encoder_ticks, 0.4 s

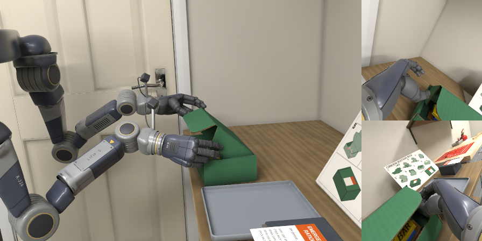R joints -46 21 8 90 -69 -64 129, 587 -10 921, 88 30 -37, 38 -91 17, 0, tips 17 40 124, 26 55 126, 5 51 124, -10 43 56, -22 42 51. L joints 74 23 -77 117 -5 -46 95, 566 244 965, 80 -46 -38, -55 -82 -17, 49, tips 15 -14 125, 24 -79 126, 7 -79 125, -10 -41 66, -22 -39 60. Torso joints 506. Base. Camera 472 -860 1247, 3 96 -27, 100 -5 -6
1519,2291,2139,3069,1268,1325,3514,0,17,40,124,26,55,126,5,51,124,-10,43,56,-22,42,51,2892,2313,1173,3376,1992,1519,3133,49,15,-14,125,24,-79,126,7,-79,125,-10,-41,66,-22,-39,60,506,0,0,2048

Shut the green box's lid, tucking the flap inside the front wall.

1521,2289,2139,3069,1272,1328,3508,0,10,68,110,19,35,117,6,47,122,-10,42,56,-21,41,51,2787,2516,1264,3391,2153,1384,3116,48,15,-15,125,23,-78,126,7,-79,125,-10,-41,66,-21,-39,60,505,0,0,2048
